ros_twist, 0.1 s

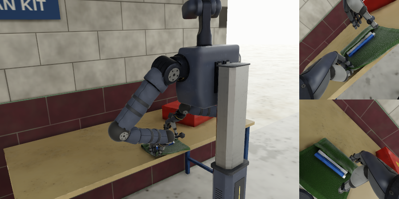R 360 -54 85, 3 0 -100, 100 3 3, 96, tips 15 -9 124, 21 103 125, 4 102 126, -13 103 122, -27 100 105. L 295 102 25, 23 -5 -97, -94 23 -23, 0, tips 17 -45 123, 24 -56 126, 4 -54 124, -12 -50 122, -28 -51 109. Base. Camera -714 912 697, 77 -58 -25, -61 -79 -4

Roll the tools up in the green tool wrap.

right_twist: {linear: {x: 0.076, y: 0.065, z: -0.027}, angular: {x: 0.06, y: 0.07, z: -0.13}}
right_gripper: {position: 0.096}
right_thumb: {thumb_x: 0.000, thumb_y: 0.000, thumb_z: 0.000}
right_index: {index_x: 0.000, index_y: 0.000, index_z: 0.000}
right_middle: {middle_x: 0.000, middle_y: 0.000, middle_z: 0.000}
right_ring: {ring_x: 0.000, ring_y: 0.000, ring_z: 0.000}
right_little: {little_x: 0.000, little_y: 0.000, little_z: 0.000}
left_twist: {linear: {x: 0.000, y: 0.000, z: 0.000}, angular: {x: 0.00, y: 0.00, z: 0.00}}
left_gripper: {position: 0.000}
left_thumb: {thumb_x: 0.000, thumb_y: 0.000, thumb_z: 0.000}
left_index: {index_x: 0.000, index_y: 0.000, index_z: 0.000}
left_middle: {middle_x: 0.000, middle_y: 0.000, middle_z: 0.000}
left_ring: {ring_x: 0.000, ring_y: 0.000, ring_z: 0.000}
left_little: {little_x: 0.000, little_y: 0.000, little_z: 0.000}
cmd_vel: {linear: {x: 0.000, y: 0.000}, angular: {z: 0.00}}
